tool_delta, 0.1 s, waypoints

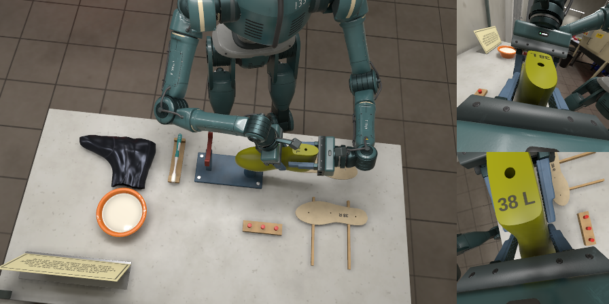R 212 1158 441, 46 89 -5, -11 0 -99, 60. L 239 1127 437, -97 20 10, 11 1 99, 52. Base. Camera 1346, 4 93 37, 100 -4 0

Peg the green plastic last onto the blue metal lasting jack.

R502498498500500500491 L500499500501499500466 B500500499
